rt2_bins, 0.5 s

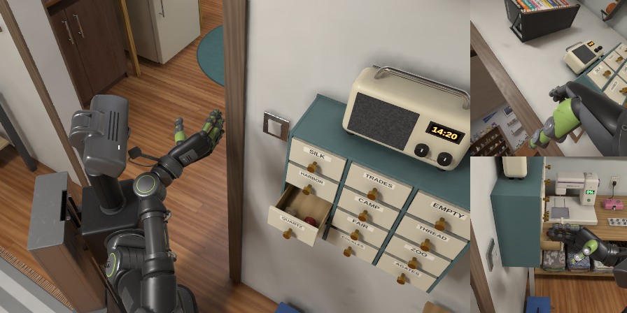R 306 62 1409, 28 96 9, 90 -29 32, 83, tips 16 -2 113, 25 100 110, 7 102 114, -11 102 110, -29 98 91. Camera 231 -681 2103, 15 65 -75, 98 -22 0

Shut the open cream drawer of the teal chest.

0 128 128 128 128 128 128 79 171 176 112 130 148 115 127 148 119 126 142 120 124 133 125
